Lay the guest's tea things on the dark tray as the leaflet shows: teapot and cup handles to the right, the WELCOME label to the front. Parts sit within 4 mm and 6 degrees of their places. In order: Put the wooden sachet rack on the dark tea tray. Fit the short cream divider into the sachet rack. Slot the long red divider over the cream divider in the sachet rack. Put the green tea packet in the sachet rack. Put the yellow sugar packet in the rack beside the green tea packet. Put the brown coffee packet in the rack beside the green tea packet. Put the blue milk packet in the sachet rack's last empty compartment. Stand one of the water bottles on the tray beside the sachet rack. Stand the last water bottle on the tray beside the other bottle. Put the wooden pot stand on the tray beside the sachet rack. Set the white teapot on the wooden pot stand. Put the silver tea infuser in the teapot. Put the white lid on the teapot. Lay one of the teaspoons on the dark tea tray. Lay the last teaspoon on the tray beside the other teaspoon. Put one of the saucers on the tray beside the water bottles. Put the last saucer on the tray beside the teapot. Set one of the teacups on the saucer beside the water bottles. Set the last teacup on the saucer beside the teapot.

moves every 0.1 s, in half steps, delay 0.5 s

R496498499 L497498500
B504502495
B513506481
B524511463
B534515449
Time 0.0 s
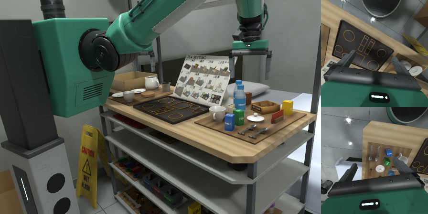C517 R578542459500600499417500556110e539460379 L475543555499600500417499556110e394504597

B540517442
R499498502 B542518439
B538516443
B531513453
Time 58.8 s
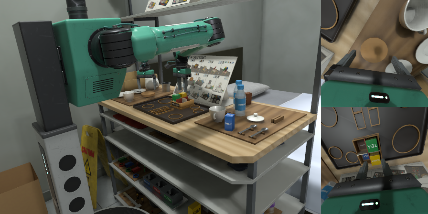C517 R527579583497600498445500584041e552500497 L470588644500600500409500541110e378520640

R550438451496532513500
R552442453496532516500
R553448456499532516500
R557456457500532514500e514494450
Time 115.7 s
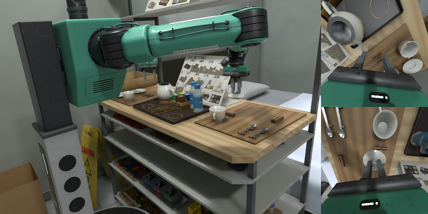C517 R583571520500600500422500563017e566498429 L475570623500600501401499517052e387517641

R430464571501500501500e492478575 L418534555
R430468571e488478580 L419536553
R428472573e485484582 L424538549499498501500
R427478574e481490587 L435538543
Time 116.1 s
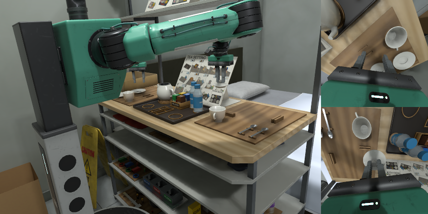C517 R568560535500600499422501563017e566491441 L456575636500600501401499517052e366516638

R428484573e477492588 L453538530
R427488571e474494583 L471532516
R427492571e468498589 L487518505
R426498573e464502587
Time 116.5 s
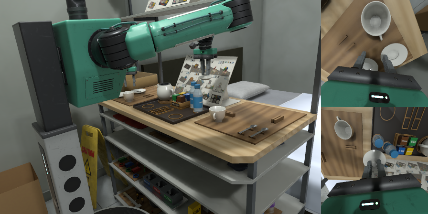C517 R553553551500600499422500563017e564487457 L438583648499600500401499516052e349514633

R427506574e459506590
R428510573e454510589
R427516571e450516588
R428522570e448522581
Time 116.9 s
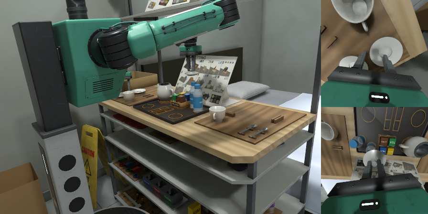C517 R537550568500600499422500563017e559484476 L429591654499600499401499516052e343513630

R431530567e446526578
R434534564e441528577
R446536554500500500500e447530562
R459534541e455532551
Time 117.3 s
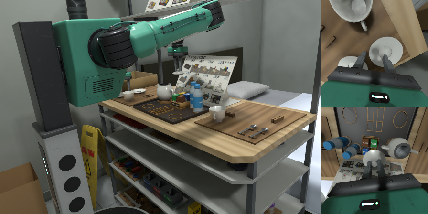C517 R521552585499600499422500563017e551484495 L429591655499600499401499516052e343513630

R477534522e473526529 L500496497
R490528507
R499516499
R498504496
